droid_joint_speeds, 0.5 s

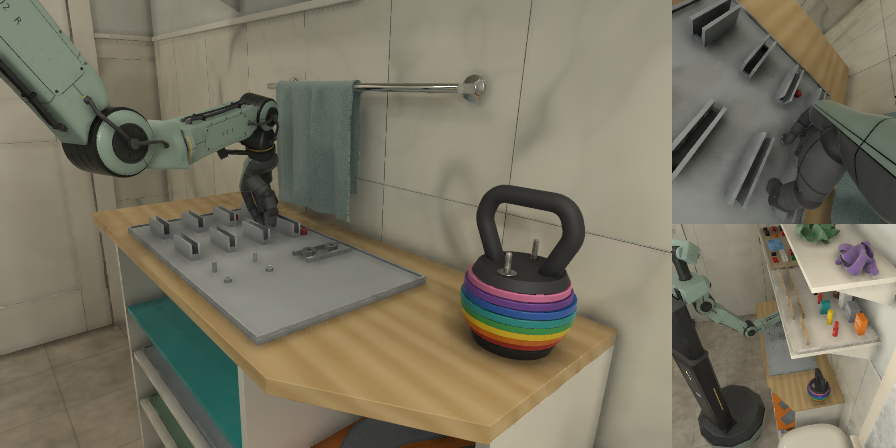R joints 22 30 71 12 -83 -63, 668 -213 36, -12 -33 -93, 77 56 -30, 42, tips 19 15 142, 19 98 144, 8 53 89, -13 48 80. Torso joints 642. Base. Camera -331 -515 345, 95 13 -29, 14 -99 1

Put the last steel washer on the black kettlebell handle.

[0.16, 0.17, -0.22, 0.51, -0.12, -0.27, 0.75, 0.004, 0.017, -0.016, 0.000, -0.004, 0.000, 0.000, 0.000, 0.000, 0.000, 0.000, 0.000, 0.000, 0.000, 0.000, 0.000]
